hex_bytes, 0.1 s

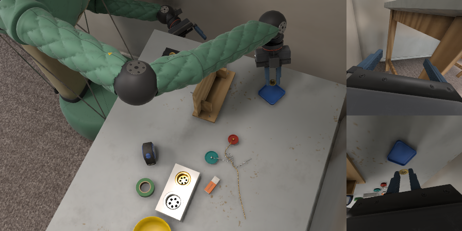R 215 1190 668, 7 87 -48, 100 -6 3, 24. L -67 1432 1015, 60 7 -80, -80 -3 -60, 110. Camera 2075, -10 90 42, 99 11 0

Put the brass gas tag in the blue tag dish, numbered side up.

81B8058358137DD7BEFFF800800800800800800000
